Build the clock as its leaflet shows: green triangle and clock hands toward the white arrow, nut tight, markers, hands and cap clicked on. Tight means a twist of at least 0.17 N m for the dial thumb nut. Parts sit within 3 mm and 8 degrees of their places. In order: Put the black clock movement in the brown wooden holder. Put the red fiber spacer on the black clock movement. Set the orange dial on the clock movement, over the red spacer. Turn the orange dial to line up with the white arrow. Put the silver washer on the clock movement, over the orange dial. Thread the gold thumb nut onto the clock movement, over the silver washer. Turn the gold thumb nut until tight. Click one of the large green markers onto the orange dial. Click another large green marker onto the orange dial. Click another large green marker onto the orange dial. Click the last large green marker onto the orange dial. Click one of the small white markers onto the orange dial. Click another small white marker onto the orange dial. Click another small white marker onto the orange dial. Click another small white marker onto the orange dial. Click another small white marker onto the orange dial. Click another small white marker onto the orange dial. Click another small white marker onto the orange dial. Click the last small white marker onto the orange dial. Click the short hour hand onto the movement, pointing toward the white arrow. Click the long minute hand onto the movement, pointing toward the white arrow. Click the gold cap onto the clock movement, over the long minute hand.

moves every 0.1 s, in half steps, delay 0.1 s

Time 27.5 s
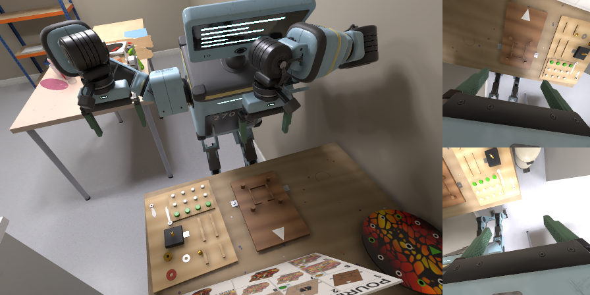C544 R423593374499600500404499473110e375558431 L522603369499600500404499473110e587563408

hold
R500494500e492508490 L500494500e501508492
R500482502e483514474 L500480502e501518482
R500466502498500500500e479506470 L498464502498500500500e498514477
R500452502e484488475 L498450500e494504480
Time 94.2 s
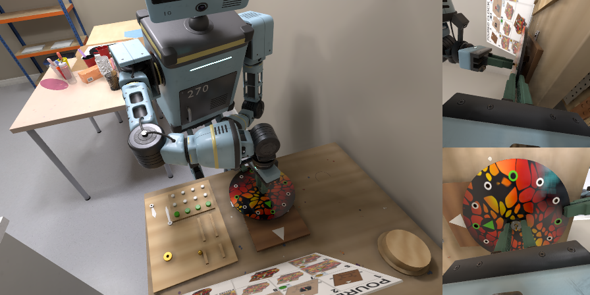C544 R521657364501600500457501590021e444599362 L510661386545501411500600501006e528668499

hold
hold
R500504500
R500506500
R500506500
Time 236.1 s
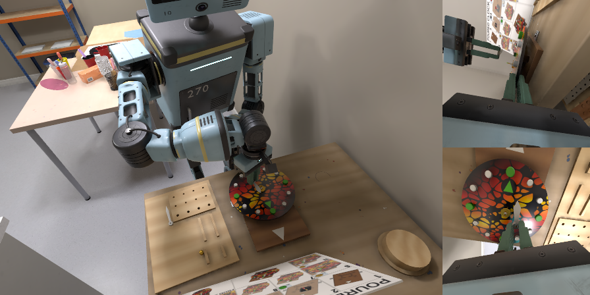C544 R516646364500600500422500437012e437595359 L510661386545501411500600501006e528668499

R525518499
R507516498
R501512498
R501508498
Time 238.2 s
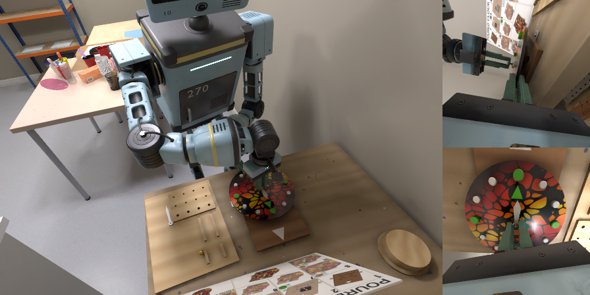C544 R520654364501600499416500446012e443599362 L510661386545501411500600501006e528668499

R500518500
R500528500
R500528500
hold
R501500498
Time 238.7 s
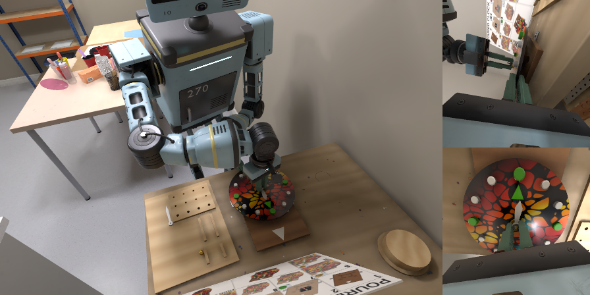C544 R521656364501600499416500446012e444601362 L510661386544501410500600501006e528668499

R501490498
R501488498
hold
R500498500
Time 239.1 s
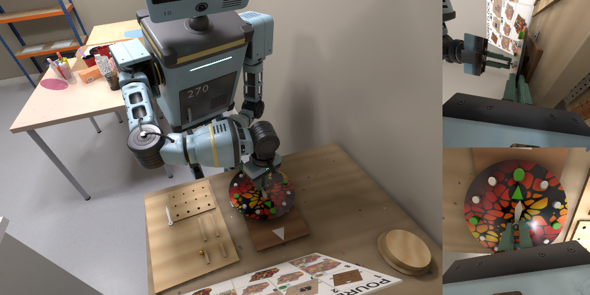C544 R521655364501600500416500446012e444600362 L510661386545501410500600501006e528668499

hold
hold
R500478500
R500460500
R500470500
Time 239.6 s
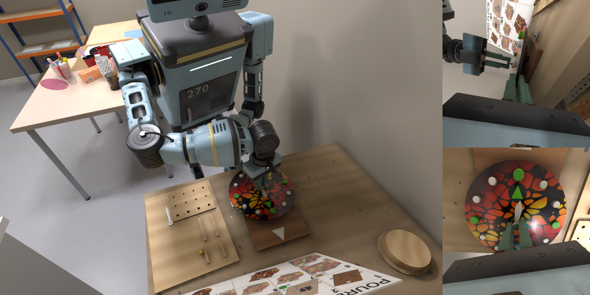C544 R520653364501600500416500446012e443599361 L510661386545501410500600501006e528668499

hold
R502504499
hold
R500502500
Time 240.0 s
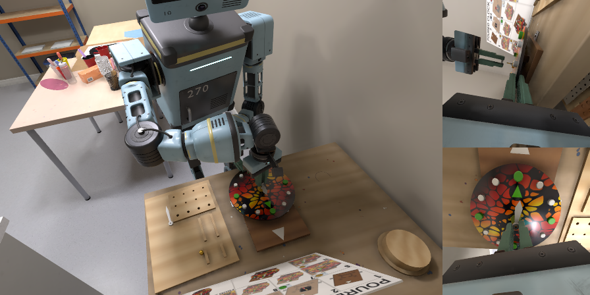C544 R521649364501600500416500446012e444597361 L510661386545501410500600501006e528668499

hold
hold
hold
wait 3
R500504500506492502500
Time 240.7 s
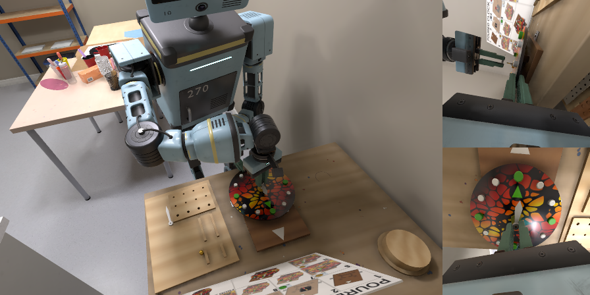C544 R521650364501600500416500446012e444597361 L510661386545501410500600501006e528668499

R499508502510486503500
R501508502508490502500
R502506501
R500508500
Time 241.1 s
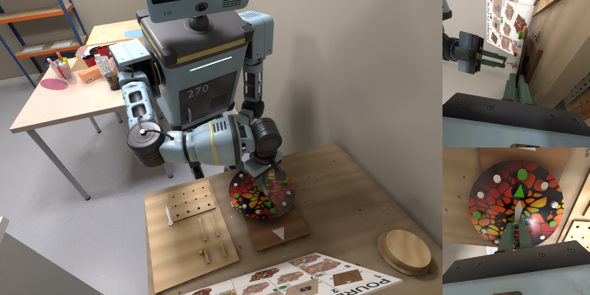C544 R521651364499600504420502441012e444598362 L510661386545501410500600501006e528668499

R501512498
R501512498
R500512500
R500512500
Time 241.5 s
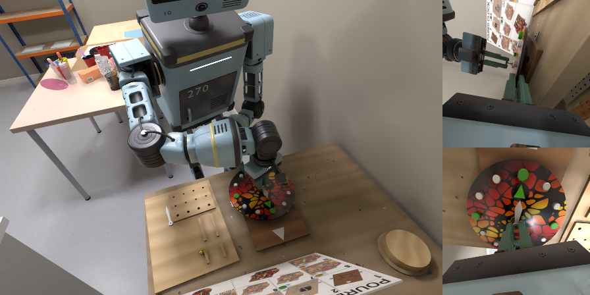C544 R521653364499600504420502441012e445599362 L510661386545501410500600501006e528668499

R498510499
R500508500
R500506500
hold
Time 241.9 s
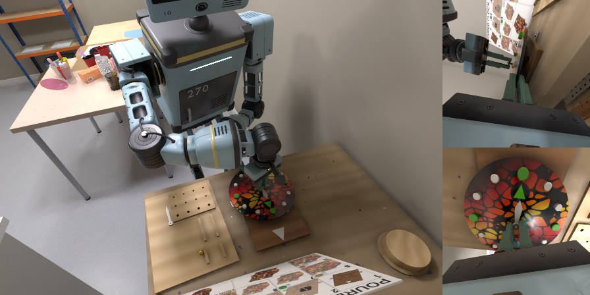C544 R521655364499600504420502441012e444600362 L510661386545501410500600501006e528668499

hold
R500504500
R500506500
R500506500
hold
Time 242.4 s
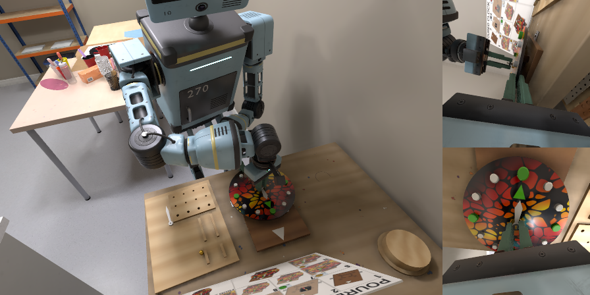C544 R520656364499600504420502441012e444600362 L510661386545501410500600501006e528668499

hold
hold
R500500500500500500510
hold
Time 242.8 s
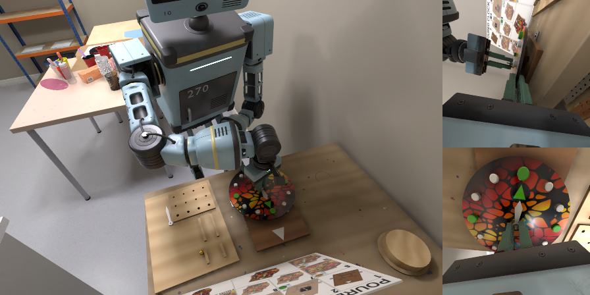C544 R520656364499600504420502441013e444601362 L510661386545501410500600501006e528668499

hold
hold
R501498498498498499500
R503494497492494498500
R503494497490494497500
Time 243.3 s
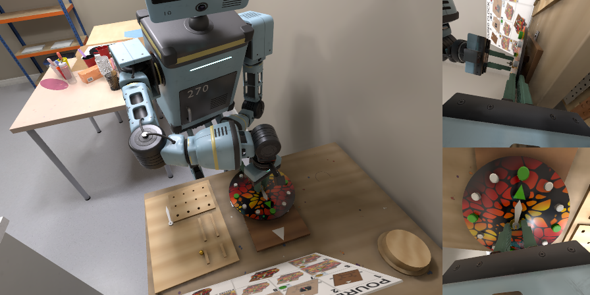C544 R520656364499600504420502440022e444600362 L510661386545501410500600501006e528668499

hold
hold
hold
R501500498500500500478
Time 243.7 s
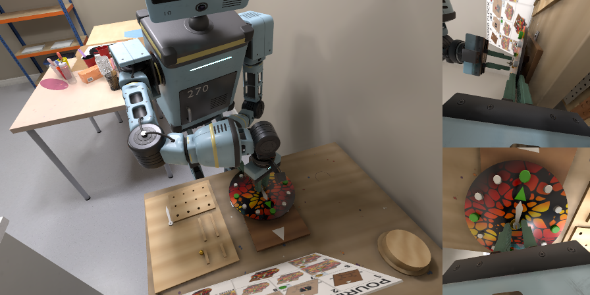C544 R521655364500600499421500438022e444600362 L510661386545501410500600501006e528668499

hold
hold
hold
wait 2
R500512500
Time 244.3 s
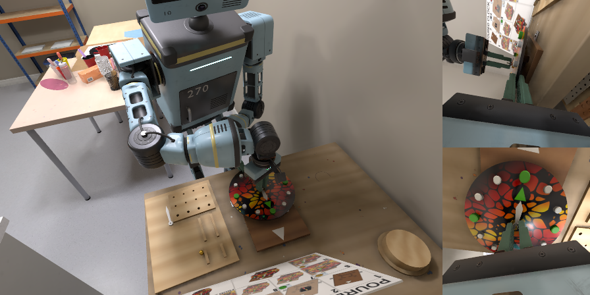C544 R521655364500600499421500438012e444600362 L510661386545501410500600501006e528668499

R500522500
R500520500
hold
R500506500
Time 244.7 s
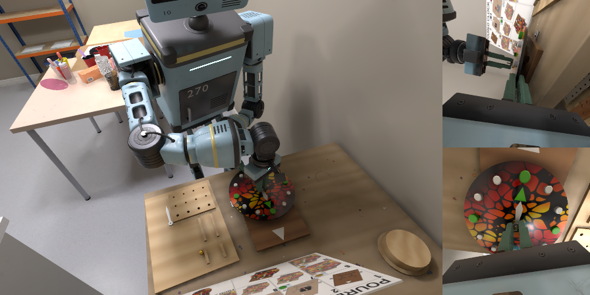C544 R521656364501600499421500438012e444600362 L510661386545501410500600501006e528668499

R500496500
R500492500
hold
R500494500
